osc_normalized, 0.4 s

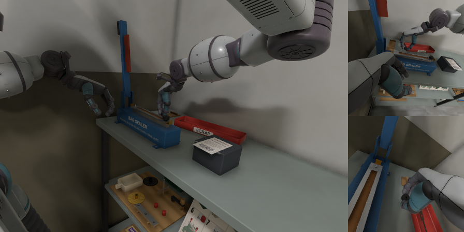R 585 244 71, 0 0 -100, 37 93 0, 19, tips 22 38 153, 33 78 154, 9 77 154. L 293 273 107, 6 -71 -70, -98 -19 11, 30, tips 21 -33 153, 30 -83 155, 6 -83 155. Base. Camera -27 -439 334, 68 68 -29, 72 -68 10

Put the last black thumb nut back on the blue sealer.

[-0.172, 0.097, 0.369, -0.010, -0.004, -0.292, 0.94, -0.002, 0.012, 0.001, 0.005, -0.010, 0.001, 0.001, -0.007, -0.004, 0.000, 0.000, 0.000, 0.000, 0.000, 0.000, 0.49, 0.000, 0.000, 0.000, 0.000, 0.000, 0.000, 0.000, 0.000, 0.000, 0.000, 0.000, 0.000]
